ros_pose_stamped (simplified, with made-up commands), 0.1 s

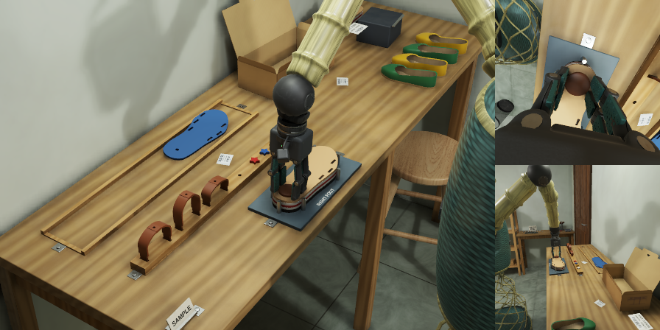R 554 -86 63, 1 1 -100, 99 -13 1, 41. Base. Camera 41 1175 1080, 36 -73 -58, -90 -44 0
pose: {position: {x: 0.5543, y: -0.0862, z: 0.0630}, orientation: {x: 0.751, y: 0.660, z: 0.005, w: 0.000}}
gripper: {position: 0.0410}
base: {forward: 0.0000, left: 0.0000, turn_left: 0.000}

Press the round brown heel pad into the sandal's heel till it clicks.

pose: {position: {x: 0.5540, y: -0.0854, z: 0.0627}, orientation: {x: 0.751, y: 0.660, z: 0.005, w: 0.001}}
gripper: {position: 0.0512}
